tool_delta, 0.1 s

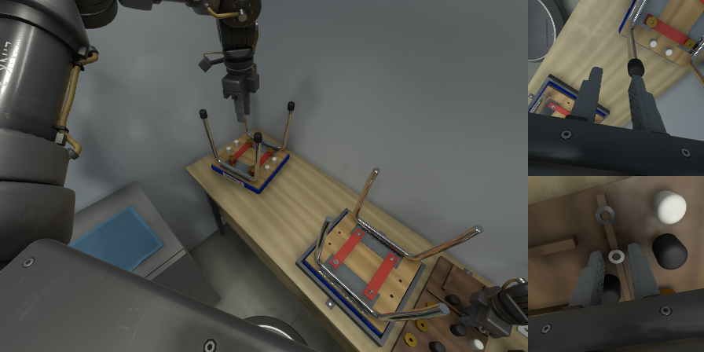R 583 720 85, 0 100 0, -73 0 -68, 26. L -58 343 525, 1 100 0, 34 0 94, 29. Base. Camera 753, 0 76 65, 100 0 0

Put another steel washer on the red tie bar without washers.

R500500500500500500486 L500500500 B500500500
